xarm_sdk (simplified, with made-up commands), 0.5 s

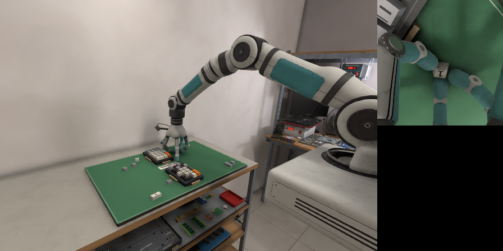R 726 82 15, 0 0 -100, -21 -98 0, 21, tips 0 -18 133, 113 -37 129, 11 15 132, -11 15 132, -113 -37 129. Base. Camera -27 583 415, 76 -58 -27, -60 -80 4
arm.set_servo_cartesian([726.2, 81.5, 14.6, 180.0, 0.0, -12.0])
arm.set_gripper_position(111)
arm.move_thumb(0.0, -18.4, 132.6)
arm.move_index(112.7, -36.6, 129.3)
arm.move_middle(11.2, 14.8, 132.3)
arm.move_ring(-10.6, 14.8, 132.4)
arm.move_little(-112.8, -36.7, 129.1)
base.move(0.0, 0.0, 0.0)

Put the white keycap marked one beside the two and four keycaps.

arm.set_servo_cartesian([725.4, 81.6, 14.3, 180.0, -0.1, -12.0])
arm.set_gripper_position(60)
arm.move_thumb(0.0, -13.9, 131.4)
arm.move_index(111.4, -36.0, 130.6)
arm.move_middle(8.3, 10.8, 131.8)
arm.move_ring(-7.8, 10.8, 131.9)
arm.move_little(-109.8, -35.7, 131.6)
